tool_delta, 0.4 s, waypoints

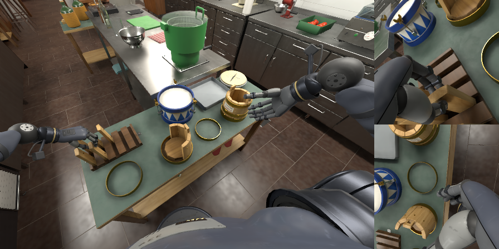R 222 352 357, -87 45 19, 48 83 27, 96, tips 15 -12 123, 21 106 124, 4 106 125, -13 107 122, -28 104 102. L -455 587 315, 5 100 4, -82 7 -56, 12, tips 16 -33 124, 23 -61 125, 6 -60 125, -10 -40 64, -21 -40 58. Base. Head -14 53. Camera 1528, 0 80 60, 100 0 0

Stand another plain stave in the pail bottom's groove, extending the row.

R500500500i500500500m500500500r500500500l500500500 L503490464500500495488t502479492i498510496m499511495r500500495l500500496
